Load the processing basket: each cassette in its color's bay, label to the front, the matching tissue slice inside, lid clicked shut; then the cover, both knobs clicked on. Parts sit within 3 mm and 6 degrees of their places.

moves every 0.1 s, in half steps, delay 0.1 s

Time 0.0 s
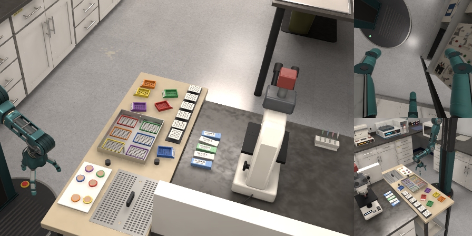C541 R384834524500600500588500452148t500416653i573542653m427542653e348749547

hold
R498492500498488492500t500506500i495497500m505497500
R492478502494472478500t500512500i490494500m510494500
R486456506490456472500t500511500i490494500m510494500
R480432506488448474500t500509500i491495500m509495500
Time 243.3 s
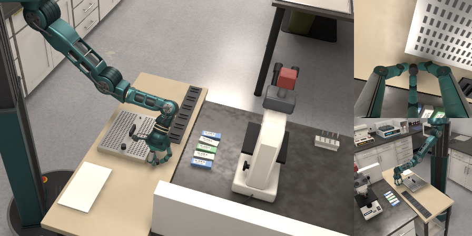C541 R506806531500600500550500587023t500481652i517510652m483510652e454736569

Rt500504500i499500500m499500500
Rt500508496i488493494m511494494
Rt500517490i477487485m523487485
Rt500523485i469482476m531482477
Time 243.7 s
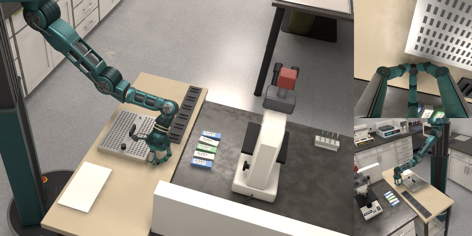C541 R506806532500600500550500587017t500484652i515509652m485509652e454736569

Ri470483477m529483478
Rt500522487i471483478
hold
hold
R500488503
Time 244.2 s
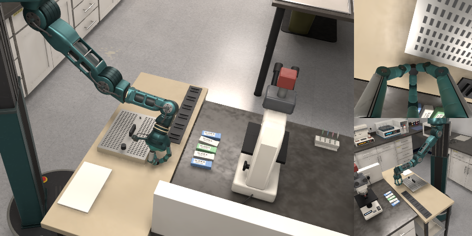C541 R506806532500600500550500587015t500485651i514508652m485508651e454736569

R498472509500496500500
R491452529500486500500
R481440549500478500500
R471452573500468500500
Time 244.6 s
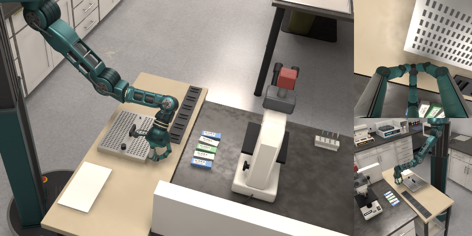C541 R506800534500600500546500589015t500485651i514508652m485508651e451740571

R466472590500460500500
R464490599502456501500
R464498599502454501500
R464502599502454501500
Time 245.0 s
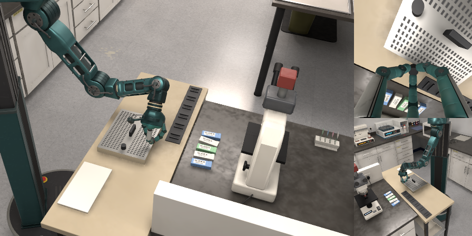C541 R499793552501600500521500598015t500485651i514508652m485508651e440751581

R462502597500456500500
R464500596500456500500
R464500596502456501500
R468500591502458501500
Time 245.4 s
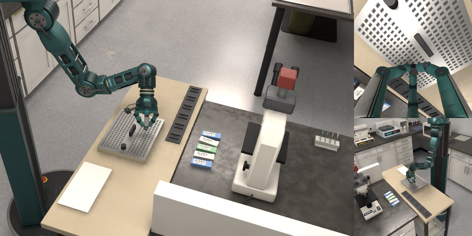C541 R491793572501600499488501599015t500485651i514508652m485508651e427759590

R471502581502462501500
R480502557502474501500
R488500532502486501500
R495500514
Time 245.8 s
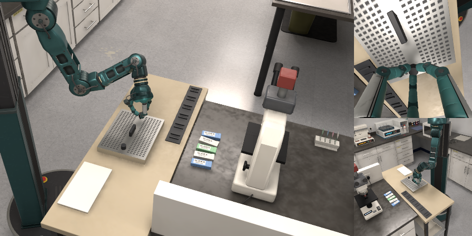C541 R485793589500600500462500592015t500485651i514508652m485508651e419762595

hold
hold
Ri470484478m529484479
R501498498500498500500i470484478m529484479
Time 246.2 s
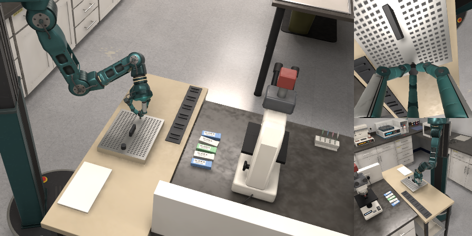C541 R485793591500600500460500592015t500485651i514508652m485508651e418762596

Ri470484478m529484479
R500500500i470484478m529484479
Ri470485478m529484479
Ri470485478m529484479
Ri470485478m529484479
R500502500i470485478m529484479
R500504500i470485478m529484479
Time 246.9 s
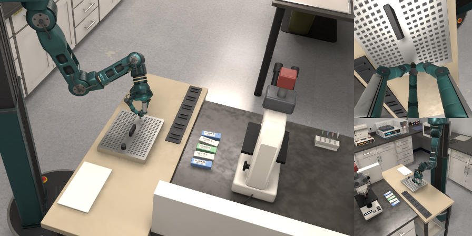C541 R485793591500600500459500591015t500485651i514508652m485508651e418762596

R500506500i470485478m529484479
R498506499i470485478m529484479
R500506497i470485478m529484479
R501508498i470485478m530484479
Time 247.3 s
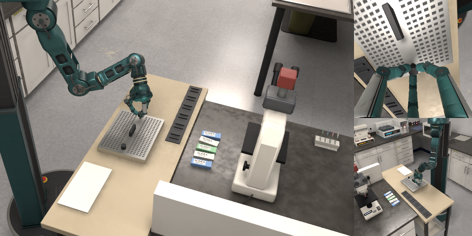C541 R485794591500600500459500591015t500485651i514508652m485508651e418762596

R500512500i470485478m530484479
R500514500i470485478m530484479
R500512500i470485478m530484479
R500510500i470485478m530484479
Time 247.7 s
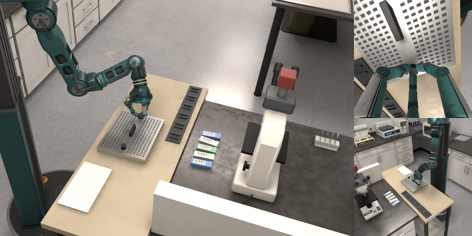C541 R485797590500600500459500591015t500485651i514508652m485508651e417763595

R500508500i470485478m530485479
Ri470485478m530485479
Ri470485478m530485479
Ri470485478m530485479
Ri470485478m530485479
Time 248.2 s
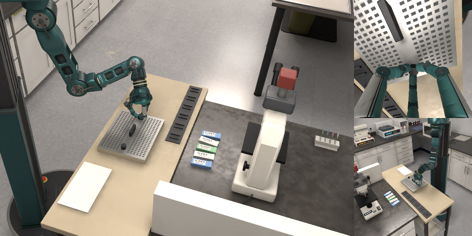C541 R485798590500600500459500591015t500485651i514508651m485508651e417763595

R500504500i470485478m530485479
R500510500i470485478m530485479
R500516500i470485478m530485479
R500520500500500500500i470486479m530485479
R500522500i470486479m530485479
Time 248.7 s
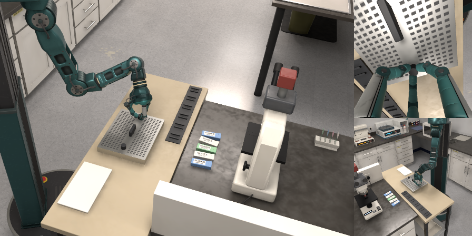C541 R485798590501600500459500591015t500485651i514508651m485508651e417763595

R502522501t500521488i470486479m530485479
hold
R500516500
R500510500
R500504500
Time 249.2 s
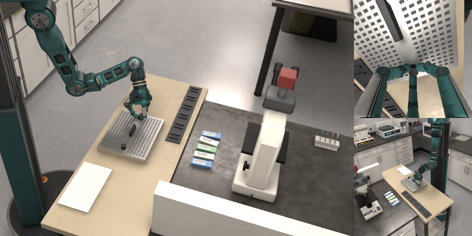C541 R485798590501600500459500591015t500486651i514508651m486508651e416763595

R500498500
R500496500
R500496500
R500496500
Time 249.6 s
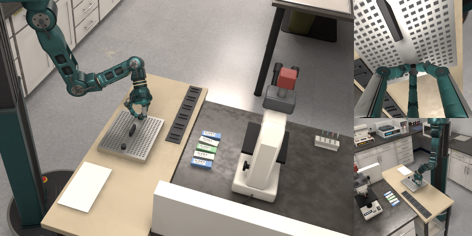C541 R485798591500600500459500591015t500485651i514508651m486508651e416763595

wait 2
R500498500
R500500500t500517490i477487485m522487485
Rt500506497i492495496m508495496
Rt500499500i501500500m499500500
Rt500499500
Rt500499500i501501500m499501500
Rt500498500i501501500m499501500
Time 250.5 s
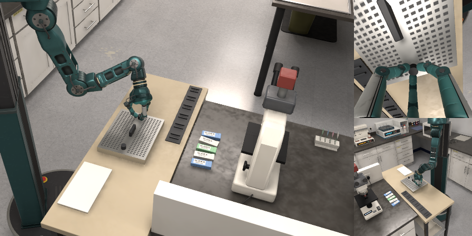C541 R485798591500600500459500591020t500483652i516509652m484509652e417763595

Rt500495500i503502500m496502500
Rt500494500i504502500m496502500
hold
Rt500498501m498501501
Rt500499501
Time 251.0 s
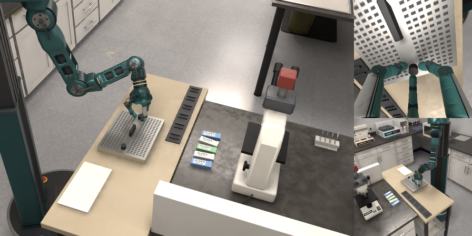C541 R485798591500600500459500591030t500477652i520512652m480512652e417763595

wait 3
R500490500t500495500i505503501m496502500
R497476500500500497500t500497500i503502501m498501500
R492454503501500496500t500493500i507504500m494504500
R485438505500498494500t500489500i509505500m490506500
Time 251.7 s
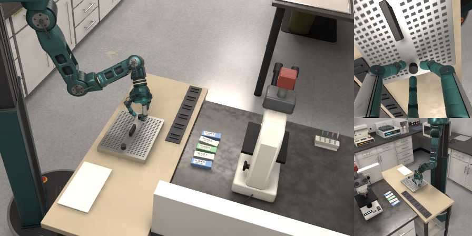C541 R485795591501600500459500591038t500473653i523513653m477513653e417763595

R475432507500496494500t500485500i513508500m486508500
R465438509500494494500t500484500i514508500m486508500
R461454511501492496500
R462470510500490497500
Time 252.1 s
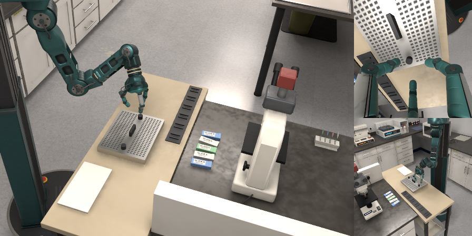C541 R480782592506600500457502590068t500457653i536521653m464521653e416763596

R469482508500490497500
R479490506500492497500
R489496504
hold
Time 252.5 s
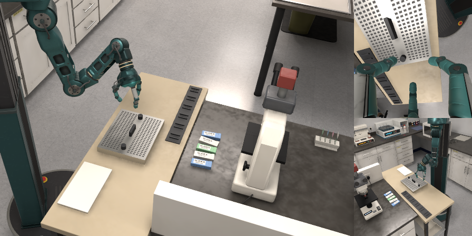C541 R473777594509600501451504587079t500452653i541524653m459524653e412764596

hold
hold
hold
hold
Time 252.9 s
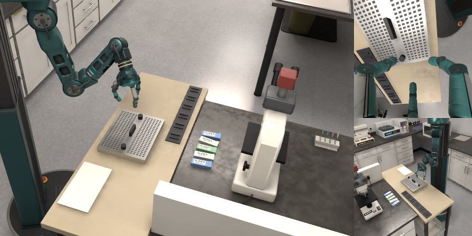C541 R473777594509600501450504587079t500452653i541524653m459524653e411764596

hold
hold
hold
hold
